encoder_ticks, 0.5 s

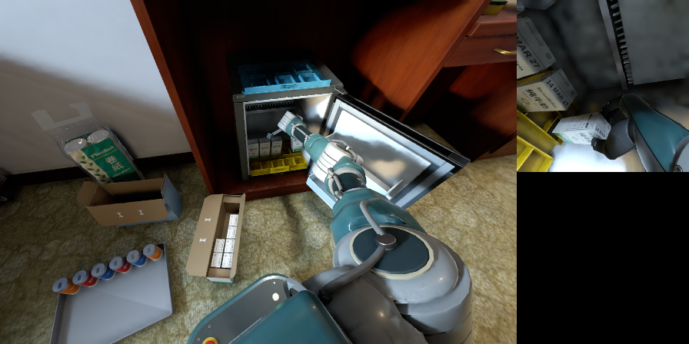R joints 50 42 -46 36 12 -45 24, 641 -602 312, -15 -54 -83, 93 -36 7, 33, tips 16 22 125, 24 70 126, 7 70 125, -10 43 56, -22 42 51. Torso joints 224. Base. Head -32 52. Camera 117 -44 939, 52 -32 -79, -53 -85 0
2620,2524,1525,2460,2181,1542,2326,33,16,22,125,24,70,126,7,70,125,-10,43,56,-22,42,51,224,0,0,2048,1684,2639

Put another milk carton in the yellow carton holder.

2623,2511,1524,2429,2174,1564,2329,18,18,52,115,22,54,121,6,55,120,-10,43,55,-21,42,51,225,0,0,2048,1685,2639
